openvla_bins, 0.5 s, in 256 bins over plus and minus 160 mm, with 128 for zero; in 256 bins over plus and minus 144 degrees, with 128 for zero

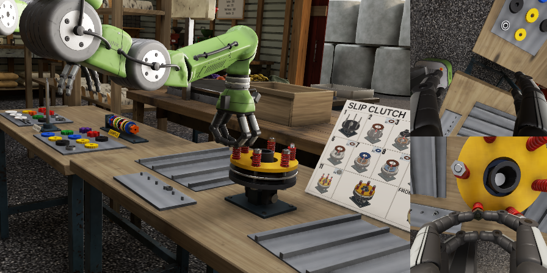R 69 28 1136, -6 97 22, 75 19 -64, 12, tips 18 -14 130, 18 14 130, -18 8 126, -18 -8 126. L -439 -164 1588, -5 97 22, 46 -18 87, 126, tips 19 74 147, 18 -74 147, -18 -74 146, -18 74 147. Base. Camera 1250, 6 -97 -22

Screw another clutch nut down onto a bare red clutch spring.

124 125 141 125 179 139 0 128 125 131 128 133 133 128 133 133 128 122 133 128 128 128 128 128 128 255 128 128 128 128 128 128 128 128 128 128 128 128 128 128 128
